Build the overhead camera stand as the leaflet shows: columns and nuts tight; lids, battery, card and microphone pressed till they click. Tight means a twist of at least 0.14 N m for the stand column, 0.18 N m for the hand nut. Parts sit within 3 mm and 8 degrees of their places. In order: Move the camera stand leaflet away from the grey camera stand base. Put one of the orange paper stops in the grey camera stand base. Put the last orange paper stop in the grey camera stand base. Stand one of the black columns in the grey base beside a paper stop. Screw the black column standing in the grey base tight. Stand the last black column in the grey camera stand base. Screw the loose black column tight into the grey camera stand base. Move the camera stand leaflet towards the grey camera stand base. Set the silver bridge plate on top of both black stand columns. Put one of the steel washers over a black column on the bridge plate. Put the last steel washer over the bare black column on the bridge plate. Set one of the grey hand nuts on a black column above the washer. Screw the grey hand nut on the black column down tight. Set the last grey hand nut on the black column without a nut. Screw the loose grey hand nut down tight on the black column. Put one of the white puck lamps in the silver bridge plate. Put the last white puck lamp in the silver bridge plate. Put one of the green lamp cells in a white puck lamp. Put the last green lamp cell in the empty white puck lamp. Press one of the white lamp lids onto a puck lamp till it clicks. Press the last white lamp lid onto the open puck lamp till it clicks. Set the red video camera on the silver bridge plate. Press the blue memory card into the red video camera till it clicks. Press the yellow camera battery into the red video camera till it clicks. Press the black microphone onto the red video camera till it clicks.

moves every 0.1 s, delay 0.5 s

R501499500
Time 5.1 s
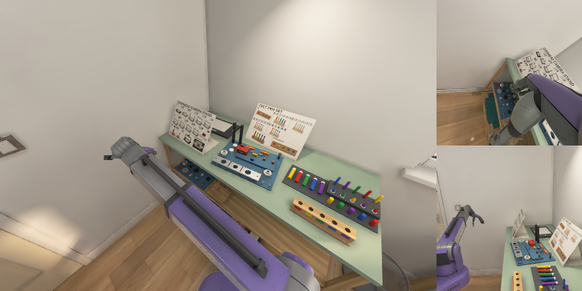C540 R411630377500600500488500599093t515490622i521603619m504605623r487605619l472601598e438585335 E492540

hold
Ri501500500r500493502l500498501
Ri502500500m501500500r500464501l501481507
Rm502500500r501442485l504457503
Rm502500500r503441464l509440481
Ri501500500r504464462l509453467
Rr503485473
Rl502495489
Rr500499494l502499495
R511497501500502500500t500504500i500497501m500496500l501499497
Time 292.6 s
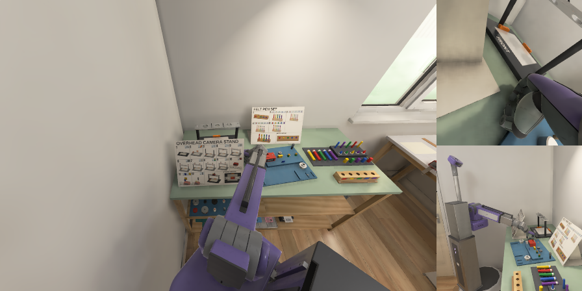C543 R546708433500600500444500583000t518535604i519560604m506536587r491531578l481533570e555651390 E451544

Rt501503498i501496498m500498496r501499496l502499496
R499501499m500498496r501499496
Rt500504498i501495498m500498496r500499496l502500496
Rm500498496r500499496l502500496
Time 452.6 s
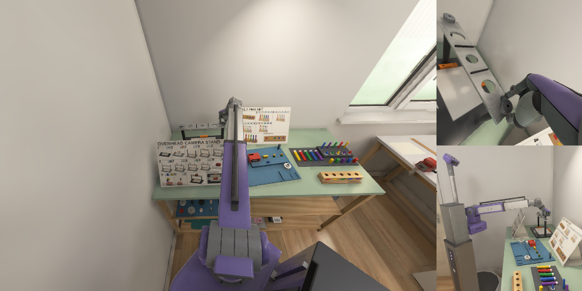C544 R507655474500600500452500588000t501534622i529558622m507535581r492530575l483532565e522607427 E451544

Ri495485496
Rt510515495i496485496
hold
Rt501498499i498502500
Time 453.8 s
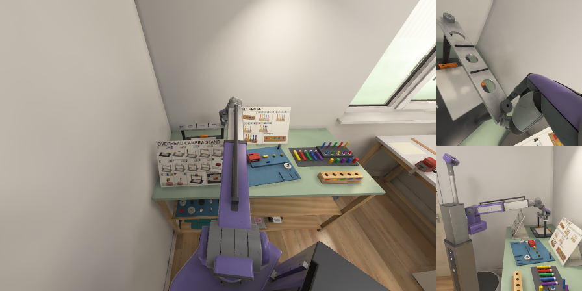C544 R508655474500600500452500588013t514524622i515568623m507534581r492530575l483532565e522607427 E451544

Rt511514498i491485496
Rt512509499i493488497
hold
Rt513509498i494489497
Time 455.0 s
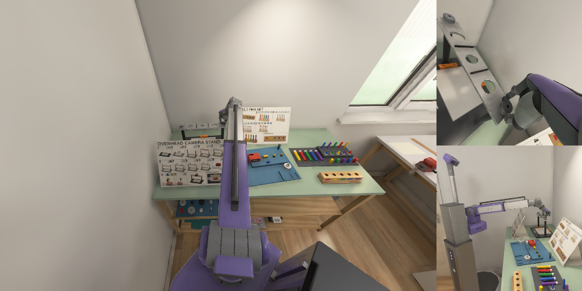C544 R507655474500600500452500588003t505530622i524562623m507534581r492530575l483532565e522607427 E451544

Rt500495499i499504500
Rt496497500i504502501
Rt490501500i510499500
Rt485506500i514495500
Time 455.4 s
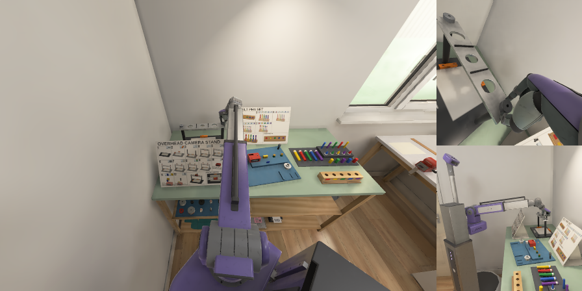C544 R508655474500600500452500588007t514528622i517565623m507534581r492530575l483532565e522607427 E451544

Rt487508500i513493499
Rt495509500i506492499
Rt504511499i497489497
Rt510514498i492486496
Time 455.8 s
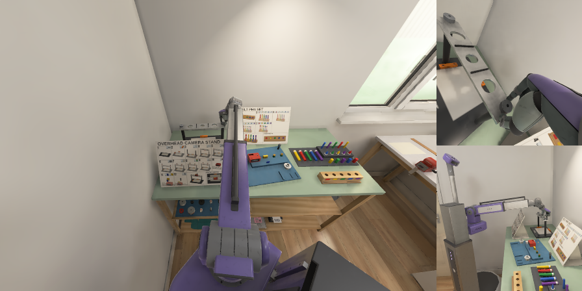C544 R508655474500600500452500588014t514523622i516569623m507534581r492530575l483532565e522607427 E451544

Rt512509499i492488497
Rt512508499
hold
Rt512510497i494488497
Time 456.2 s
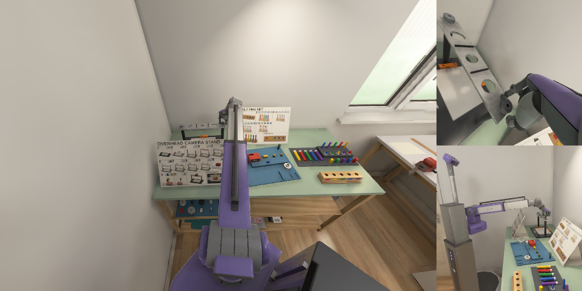C544 R508655474500600500452500588003t498531622i532562622m507534581r492530575l483532565e522607427 E451544

Rt513510496i493488496
Rt514511496i493488496
Rt514512495i493487496
Ri494486496
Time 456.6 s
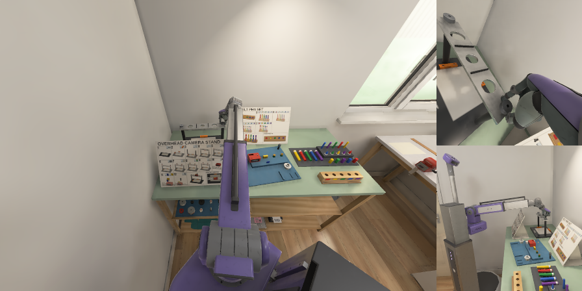C544 R507655474500600500452500588000t502533622i528560622m507535581r492530575l483532565e522607427 E451544

Rt510515495
Rt504499500i497500500
Rt501497499i499502500
Rt500495499i499504500
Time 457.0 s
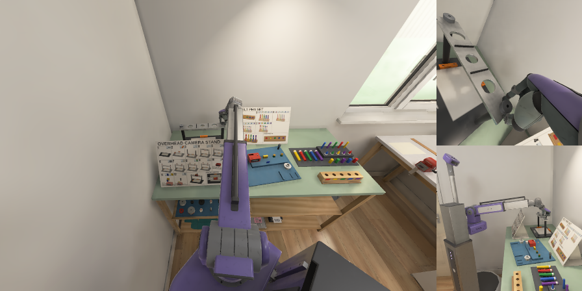C544 R508655474500600500452500588004t506530622i524563623m507534581r492530575l483532565e522607427 E451544

Rt498497500i502503501
Rt492499500i507500500
Rt487504500i513496500
Rt486507500i514493499
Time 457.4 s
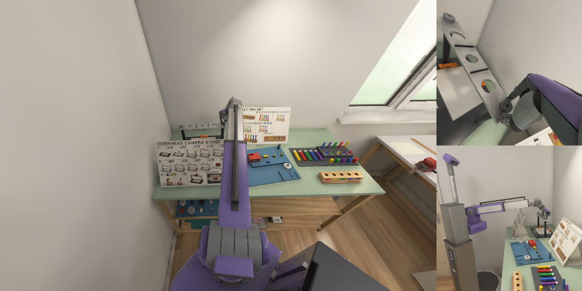C544 R508655474500600500452500588008t515528622i516566623m507534581r492530575l483532565e522607427 E451544

Rt491508500i509492499
Rt500510499i501490498
Rt508513499i494487497
Rt511514498i491486496
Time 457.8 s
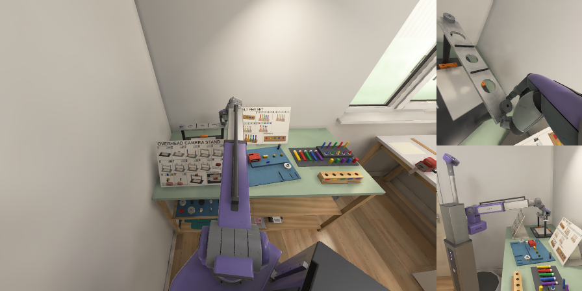C544 R508655474500600500452500588014t512523622i518569623m507534581r492530575l483532565e522607427 E451544

Rt511508499i492489497
Rt512508499
Rt513509498i494489497
Rt513510497i494489497
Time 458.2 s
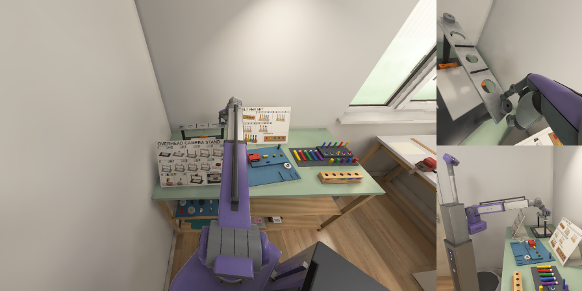C544 R508655474500600500452500588000t499532622i532560622m507534581r492530575l483532565e522607427 E451544

Rt513511496i493488496
Rt514512495i493488496
Rt513513495i494487496
Rt512514495i496485496
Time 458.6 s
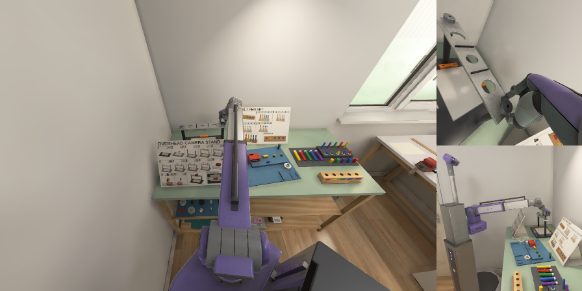C544 R507655474500600500452500588000t502533622i528560622m507535581r492530575l483532565e522607427 E451544

hold
Rt502498500i498501500
Rt500495499i499504500
hold
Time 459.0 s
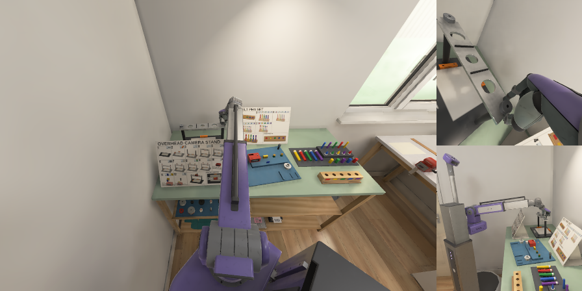C544 R508655474500600500452500588005t508529622i522564623m507534581r492530575l483532565e522607427 E451544

Rt495498500i505502501
Rt489502500i511498500
Rt485506500i515494500
Rt487508500i511493499
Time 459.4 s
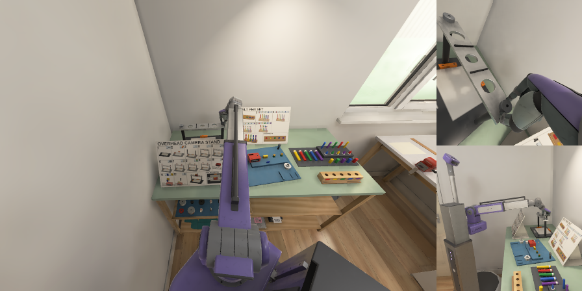C544 R508655474500600500452500588008t515527622i516565623m507534581r492530575l483532565e522607427 E451544

Rt496509500i504491499
Rt506512499i496488497
Rt511514498i492485496
Rt512509499i492488497
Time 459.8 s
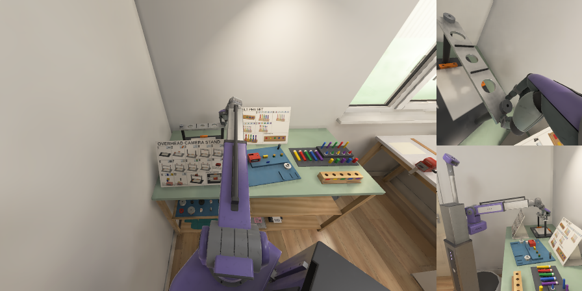C544 R508655474500600500452500588013t509524622i521569623m507534581r492530575l483532565e522607427 E451544

hold
Rt512509498i493489497
Rt513510497i493489497
Rt514510496i493489496
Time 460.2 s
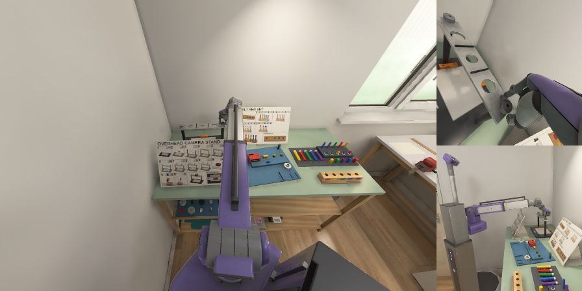C544 R507655474500600500452500588000t500534622i531559622m507534581r492530575l483532565e522607427 E451544

Rt514512495i493488496
Rt513513495i494487496
Rt511514495i495485496
Rt510515495
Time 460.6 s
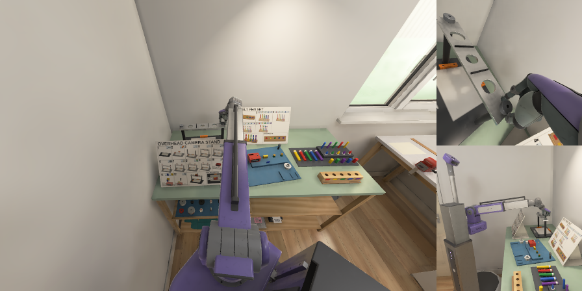C544 R507655474500600500452500588000t502532623i528559622m507535581r492530575l483532565e522607427 E451544

Rt503499500i498500500
Rt500497499i499503500
Rt500496499i500505500
Rt497497499i503503500
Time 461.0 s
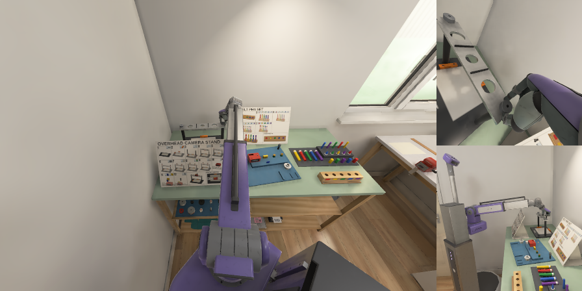C544 R507655474500600500452500588006t510528622i520564623m507534581r492530575l483532565e522607427 E451544

Rt491500500i509500501
Rt486504500i514495500
Rt485508500i513492499
Rt493509500i507492499
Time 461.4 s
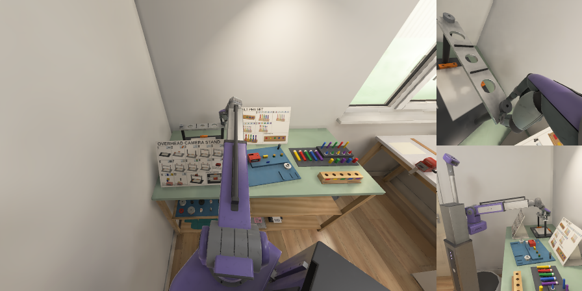C544 R508655474500600500452500588010t515526622i516567623m507534581r492530575l483532565e522607427 E451544

Rt502511500i498490498
Rt510513499i493487497
Rt511513498i492485496
Rt512509499i493489497
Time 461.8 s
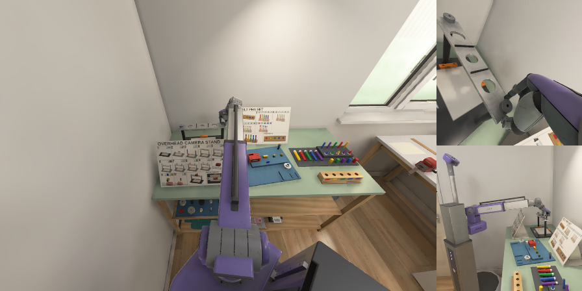C544 R508655474500600500452500588012t506525622i525568624m507534581r492530575l483532565e522607427 E451544

Rt512509498
Rt513509497i493489497
Rt513510496i493489496
Rt514511496i493489496
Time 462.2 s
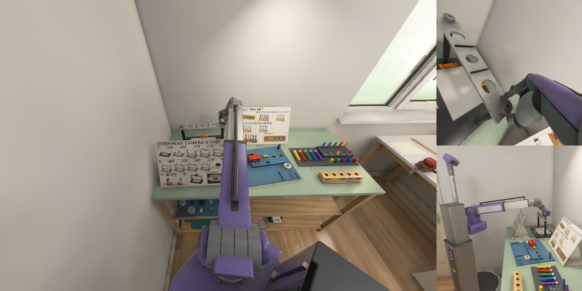C544 R507655474500600500452500588000t501534622i530559622m507535581r492530575l483532565e522607427 E451544

Rt514513495i494488496
Rt513514495i495487496
Rt511515495i496486496
hold
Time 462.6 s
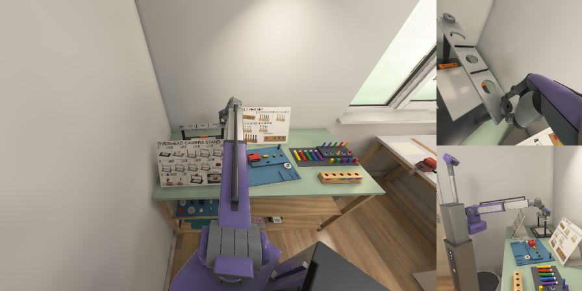C544 R507655474500600500452500588000t502532622i527560622m507534581r492530575l483532565e522607427 E451544

Rt501498499i498502500
Rt500495499i500504500
Rt498495500i501504501
Rt493498500i506501501
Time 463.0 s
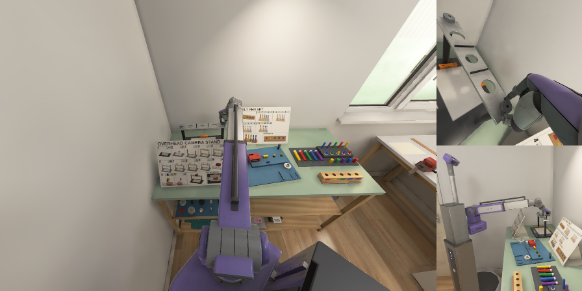C544 R508655474500600500452500588006t511528622i520564623m507534581r492530575l483532565e522607427 E451544

Rt487503500i512497500
Rt485507500i514493499
Rt490509500i510492499
Rt498510500i502491499
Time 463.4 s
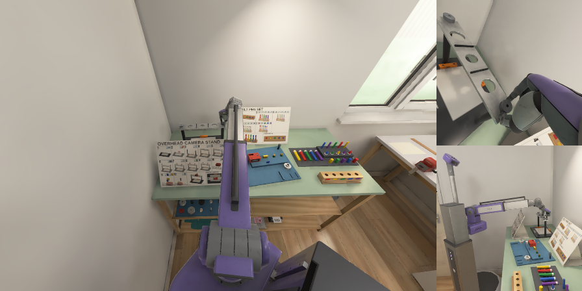C544 R508655474500600500452500588010t515526622i515567623m507534581r492530575l483532565e522607427 E451544

Rt507512499i495488498
Rt511514498i492486496
Rt512509499i493489497
Rt512508498
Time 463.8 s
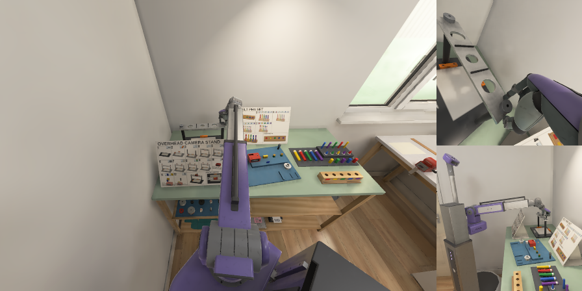C544 R508655474500600500452500588009t502526622i527565623m507534581r492530575l483532565e522607427 E451544

Rt513509498i494489497
Rt513510497i493489497
Rt514511496i493489496
Rt514512495i493488496
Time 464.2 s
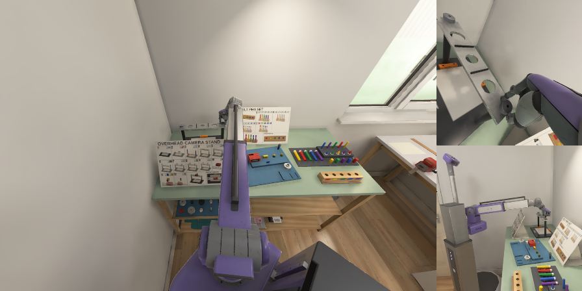C544 R507655474500600500452500588000t500534622i530559622m507535581r492530575l483532565e522607427 E451544

Rt513513495
Rt511514495i496485496
Ri497485496
Rt503499500i497500500
